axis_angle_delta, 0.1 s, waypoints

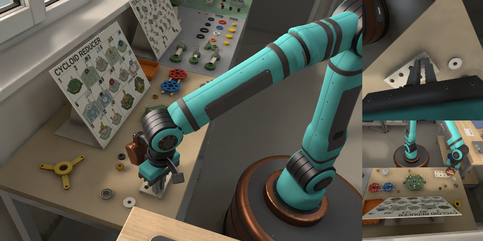R 578 344 766, 0 0 -100, 49 87 0, 11. Camera 461 851 1465, 11 -76 -64, -97 -23 10

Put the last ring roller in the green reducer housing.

position: 0.1 -0.1 1.6; rotation: 0.90 -0.43 0.08 0.4; gripper: 0.0
